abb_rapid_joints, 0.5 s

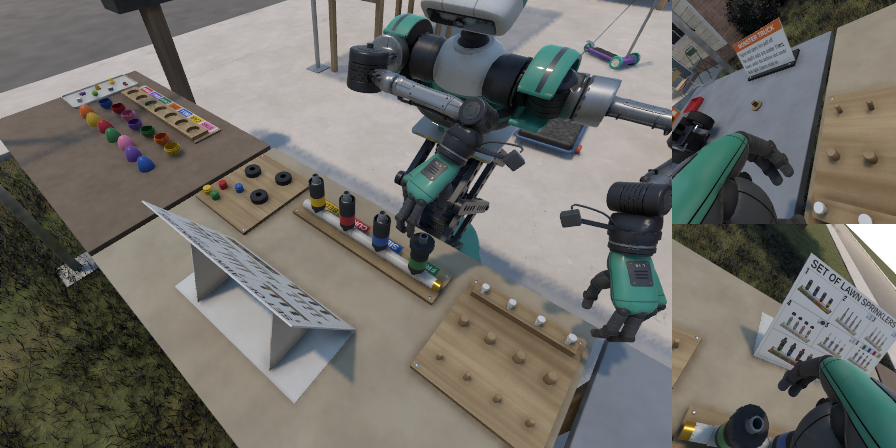R joints 114 -12 -88 68 -116 96 -87, 530 175 186, 0 0 -100, 96 -27 0, 68, tips 16 6 124, 24 88 126, 7 90 126, -10 40 61, -21 39 55. L joints 85 97 -70 112 61 -72 60, 479 512 125, -1 0 -100, -76 -65 1, 39, tips 15 -20 125, 24 -73 125, 6 -73 125, -10 -40 66, -21 -39 59. Torso joints 179. Base. Camera 991 375 699, -48 -48 -73, -67 74 -3
T_ROB_R: MoveAbsJ [113.6,-12.2,-88.2,67.7,-116.1,96.3,-87.4], vmax, fine, tool0;
T_ROB_R: g_MoveTo 68.3;
T_ROB_R: Set_thumb [15.7,6.0,124.3];
T_ROB_R: Set_index [24.1,88.4,125.5];
T_ROB_R: Set_middle [7.2,90.2,125.6];
T_ROB_R: Set_ring [-9.5,40.4,61.1];
T_ROB_R: Set_little [-21.2,39.1,55.1];
T_ROB_L: MoveAbsJ [84.8,96.5,-70.2,111.6,61.4,-72.0,60.2], vmax, fine, tool0;
T_ROB_L: g_MoveTo 38.5;
T_ROB_L: Set_thumb [14.9,-19.7,124.6];
T_ROB_L: Set_index [24.0,-73.5,125.1];
T_ROB_L: Set_middle [5.8,-73.0,125.3];
T_ROB_L: Set_ring [-9.7,-40.0,65.8];
T_ROB_L: Set_little [-21.1,-39.3,59.4];
Set_torso [179.0];
Set_base [0.0,0.0,0.0];

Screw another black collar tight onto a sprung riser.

T_ROB_R: MoveAbsJ [115.7,11.3,-89.9,90.2,-113.2,94.9,-87.8], vmax, fine, tool0;
T_ROB_R: Set_thumb [15.6,5.1,124.3];
T_ROB_R: Set_index [24.0,89.0,125.5];
T_ROB_R: Set_middle [6.8,89.5,125.7];
T_ROB_R: Set_ring [-9.8,39.7,64.9];
T_ROB_R: Set_little [-21.6,39.2,59.5];
T_ROB_L: MoveAbsJ [87.6,96.4,-73.0,111.6,61.2,-72.2,60.1], vmax, fine, tool0;
T_ROB_L: Set_thumb [15.0,-19.2,124.6];
T_ROB_L: Set_little [-21.3,-39.2,59.3];
Set_base [-0.1,-0.1,0.0];
